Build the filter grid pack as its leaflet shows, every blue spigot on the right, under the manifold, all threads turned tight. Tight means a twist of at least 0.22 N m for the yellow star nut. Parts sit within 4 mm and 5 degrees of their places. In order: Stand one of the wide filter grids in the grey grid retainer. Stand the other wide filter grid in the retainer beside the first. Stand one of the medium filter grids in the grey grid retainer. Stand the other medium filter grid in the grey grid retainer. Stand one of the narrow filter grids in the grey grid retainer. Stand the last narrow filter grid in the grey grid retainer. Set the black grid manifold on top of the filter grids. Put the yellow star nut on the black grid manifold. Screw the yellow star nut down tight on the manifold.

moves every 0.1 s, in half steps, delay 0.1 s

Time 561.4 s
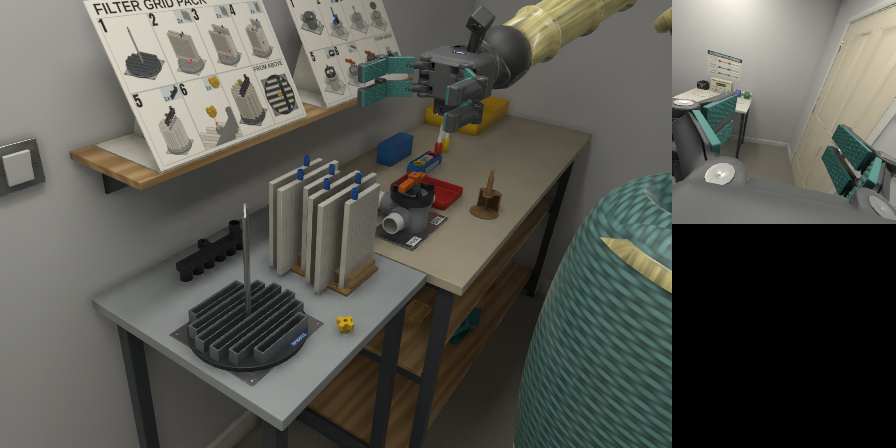C530 R520544404433507426426502567112e658504506

hold
R500504506501500498500
R498510517505500497490
R496516532511498493500e515494492
R493524547515498488500e526470458
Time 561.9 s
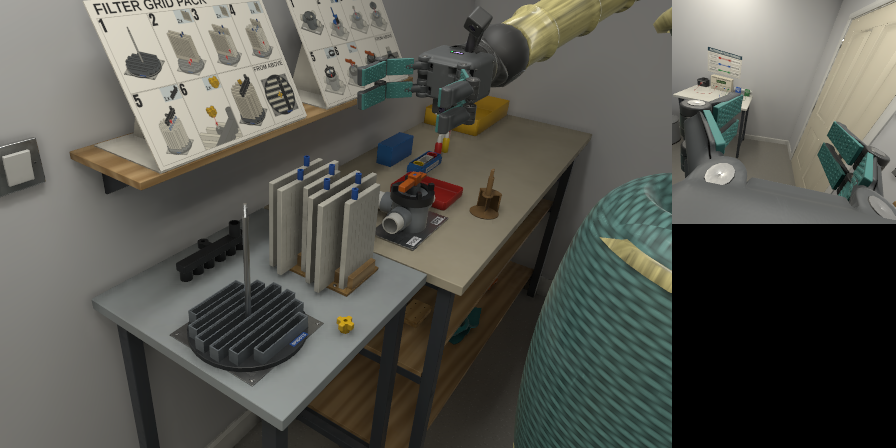C530 R520546407434510426426501567102e658505508

R491530554521498484490e531452428
R489540569526498479500e524438399
R486548590531498476489e510432384
R487552602534498473500e494452413
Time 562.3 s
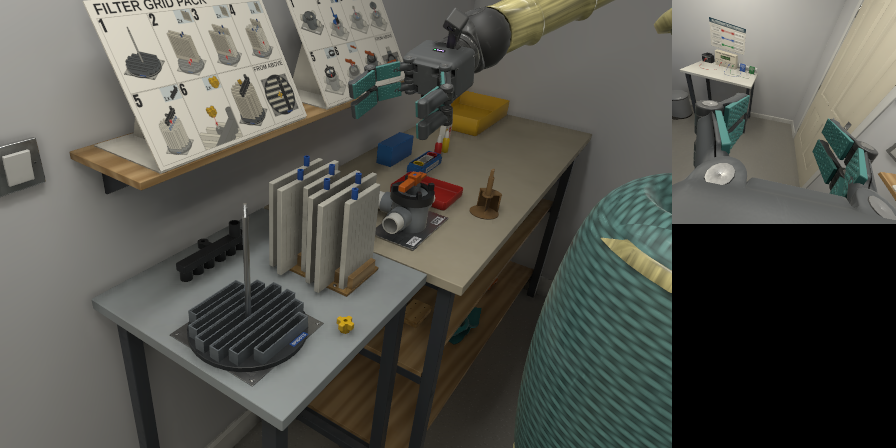C530 R518555424439534429424500565082e664493489

R486556607536498472489e479478460
R485558611536498472500e469494491
R485558613538498470489e457496494
R485556611538498470500e445484469
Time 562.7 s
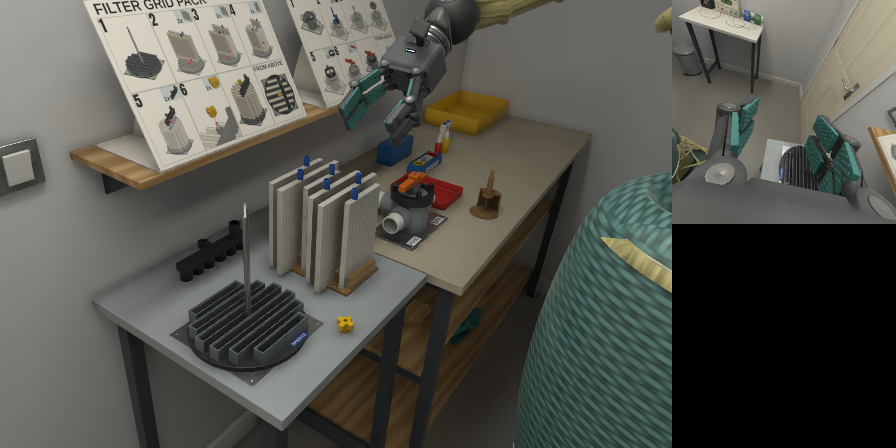C530 R515566445449560438423499563068e660491485

R484556607538498472490e432476443
R483556605538496472500
R484558609538496470489
R485558613538498470500
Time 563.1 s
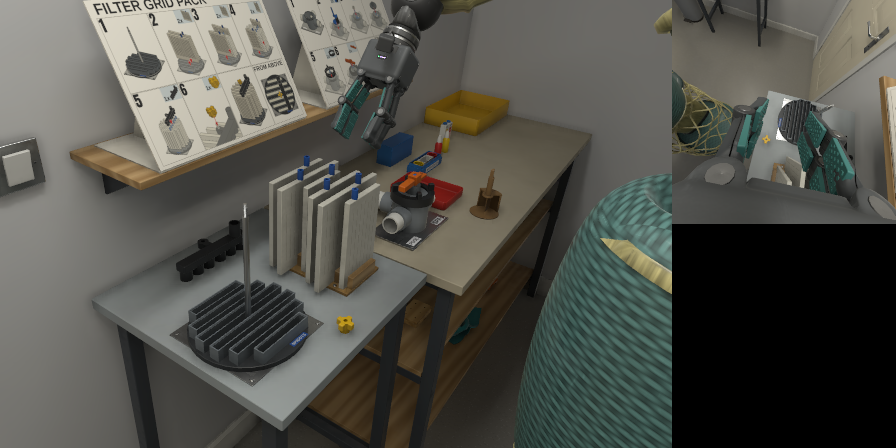C530 R512580473468586460420499560040e642487475

R487556611538498472490
R486556609538496472500
R486558609538496472491e396512463
R487560596536496472500
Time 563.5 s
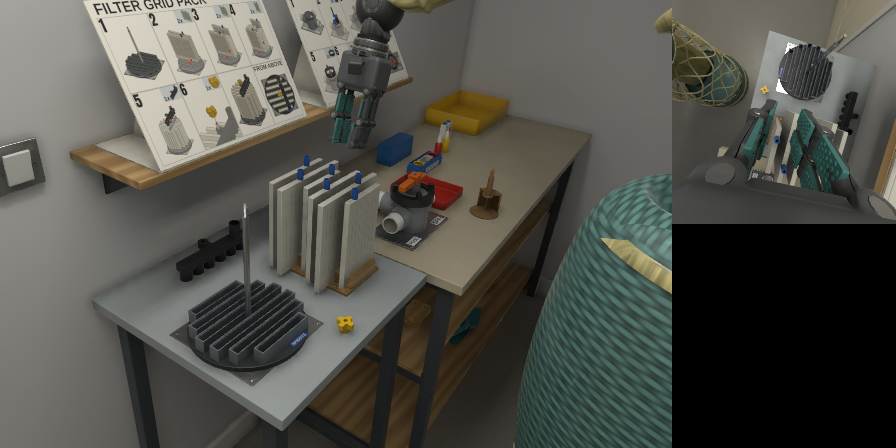C530 R509592497488598484419499558020e621488466

R491560577531498476500
R494560549521498484500
R495558530
R498548517
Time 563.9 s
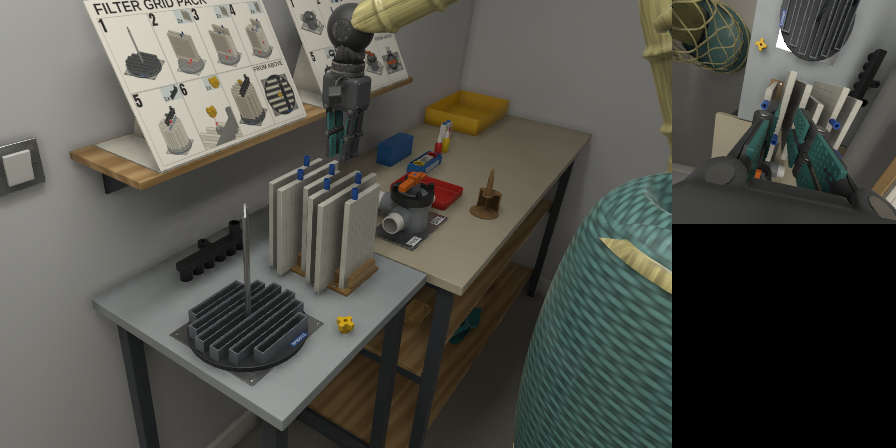C530 R508605509500600499418501557021e606492463

R500538508502500501500
R500520498
hold
hold
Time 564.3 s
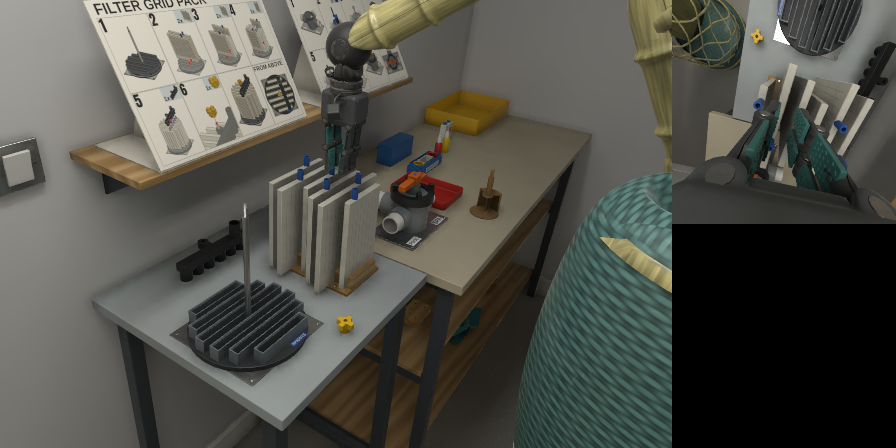C530 R508610510500600500418500557021e603494463

hold
R501512498
R502524493
R504542493e490508509
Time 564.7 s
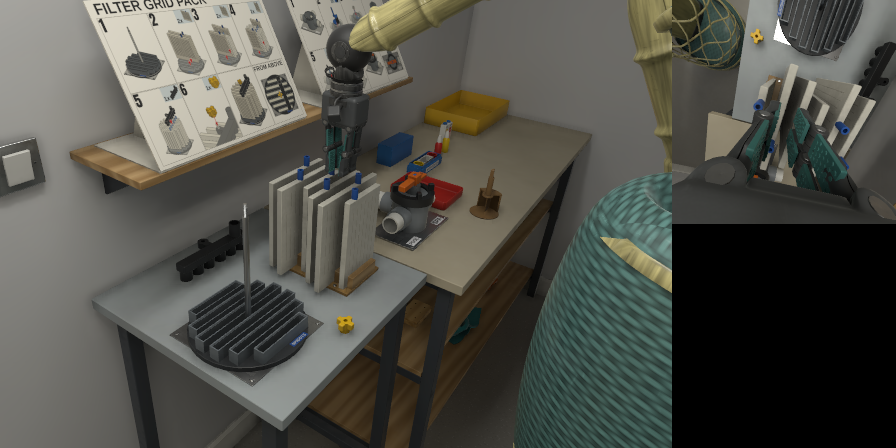C530 R508613510500600500418500557021e603494464

R504556493e485512512
R503562495e478516512
R500556498e476516512
R500546498e480514511
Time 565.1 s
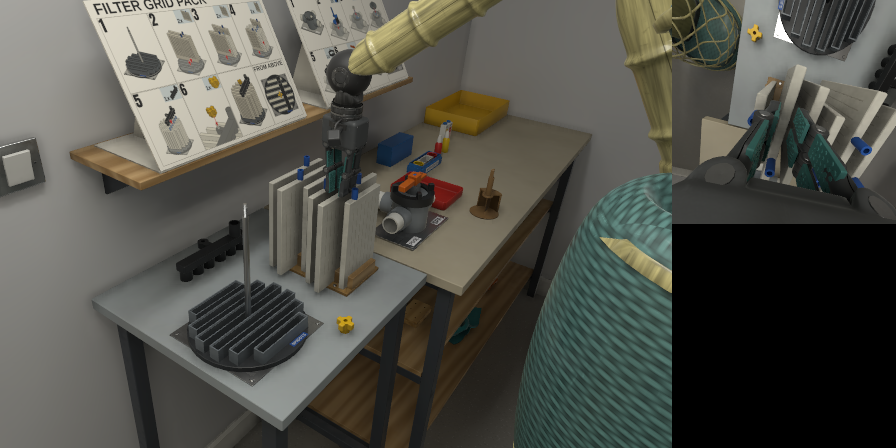C530 R509625509500600500418500557021e598497466

R500532500e485510508
R500516500e493504504
Re498500500
hold
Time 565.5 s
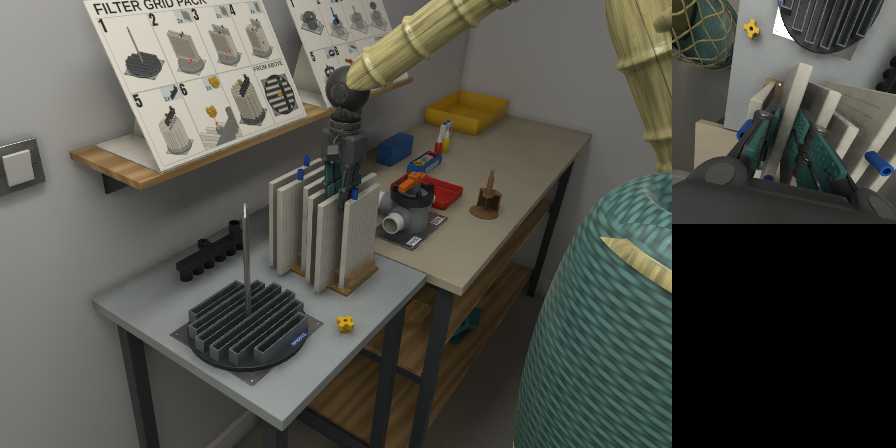C530 R509630509500600500418500557021e596498467

R502498500502500500479
hold
hold
hold
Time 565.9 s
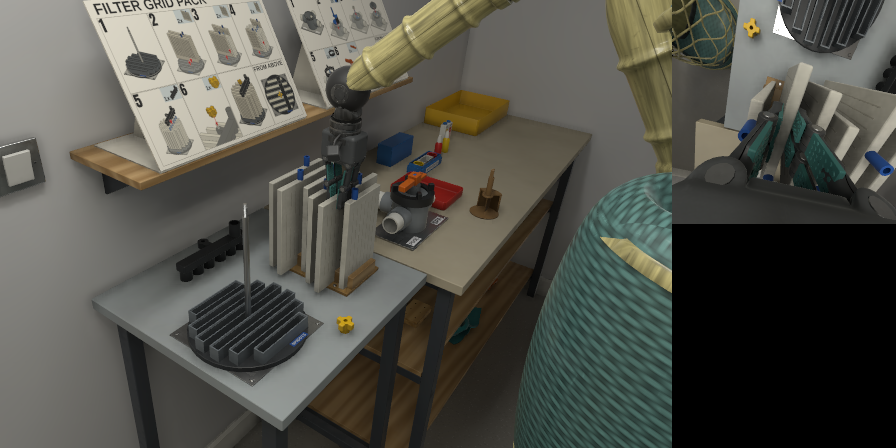C530 R509630509500600501418499557014e596498467

hold
hold
R500488498
R500470498
R500442500
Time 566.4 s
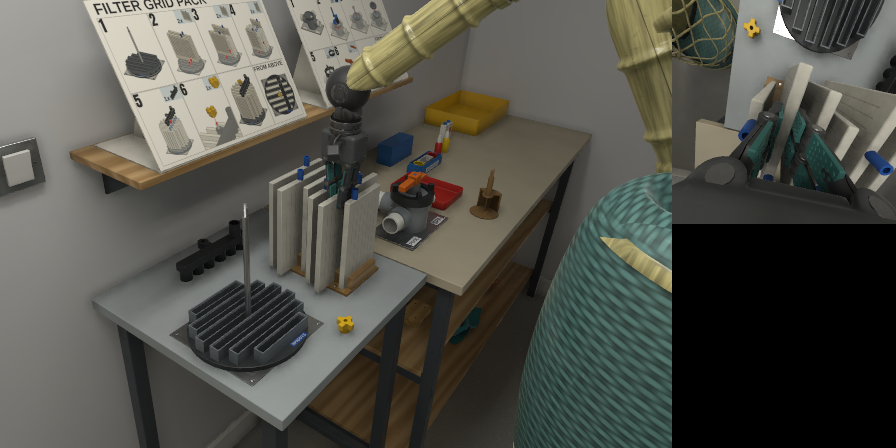C530 R509628509500600501418499557013e597497466

R500418500e536478489
R500394500
R500380500
R500374498
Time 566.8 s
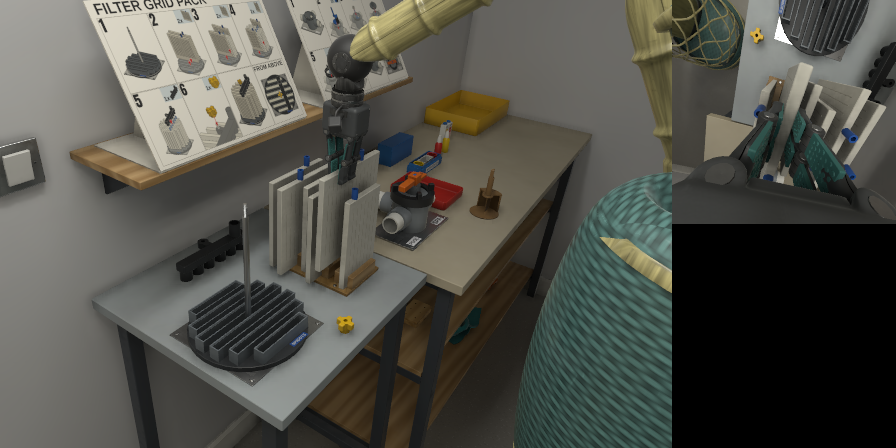C530 R509609509500600501418499557013e606492461

R500374498e541480481
R500376500
R498380499498498500500
R485386481
